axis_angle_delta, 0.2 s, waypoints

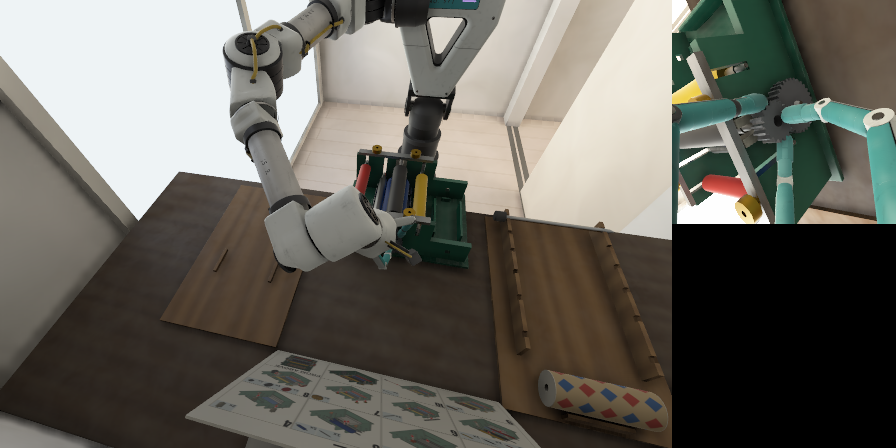R 516 -50 101, -55 21 -81, 43 -76 -49, 22, tips 0 -23 199, 3 2 194, -21 13 199. Base. Camera 922 -52 644, -61 -18 -77, -24 97 -4

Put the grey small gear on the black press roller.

position: -0.7 0.0 0.0; rotation: 0.73 0.66 -0.15 0.1; gripper: 0.7; thumb: 0.0 1.4 -0.4; index: 0.0 0.0 0.0; middle: 1.5 -1.9 -0.7
base: 0.0 0.0 0.0
